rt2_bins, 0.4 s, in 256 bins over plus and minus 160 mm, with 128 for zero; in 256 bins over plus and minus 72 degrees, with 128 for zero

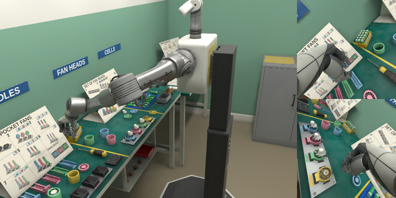R 436 -68 101, 0 0 -100, 77 63 0, 0, tips 18 46 134, 26 56 135, 7 55 135, -11 44 68. L 572 501 169, 0 0 -100, -97 26 0, 22, tips 15 -32 134, 26 -69 135, 7 -70 135, -11 -44 71. Base. Camera -268 1404 863, 37 -84 -40, -92 -39 -4

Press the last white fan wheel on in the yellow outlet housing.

0 176 111 124 128 128 122 214 126 116 130 129 139 129 128 138 129 128 128 131 128 128 128 128 128 128 202 128 128 128 128 128 128 128 128 128 128 128 128 128 128 128
